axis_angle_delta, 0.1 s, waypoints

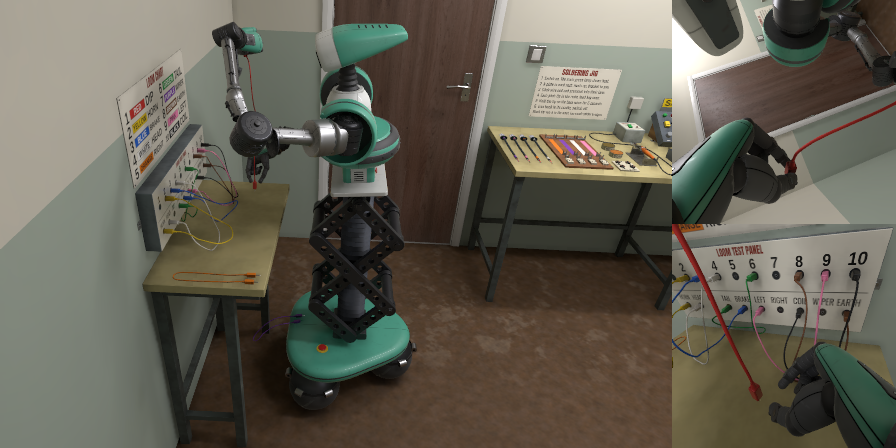R 354 -59 913, 3 67 -74, 100 -1 3, 10, tips 15 29 124, 15 64 126, 6 44 74, -10 40 66, -22 39 59. L 371 -70 1371, 44 -80 -41, 88 48 0, 0, tips 16 -37 125, 16 -58 126, 6 -45 63, -10 -43 56, -22 -42 51. Base. Camera 35 1625 1768, 1 -85 -52, -100 -3 4

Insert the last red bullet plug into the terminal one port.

right position: 0.0 0.3 0.0; rotation: -0.26 -0.74 -0.61 0.1; gripper: 1.0; thumb: 0.0 0.0 0.0; index: 0.0 -0.1 -0.1; middle: 0.0 0.0 0.0; ring: 0.1 0.0 -0.1; little: 0.0 0.0 -0.1
left position: 0.0 0.0 0.0; rotation: -0.67 0.31 0.67 0.3; thumb: 0.1 -1.4 -0.5; index: 0.2 1.6 -0.5; middle: 0.0 0.0 0.0; ring: -0.1 0.0 0.0; little: 0.1 0.0 0.0
base: 0.1 0.0 0.0
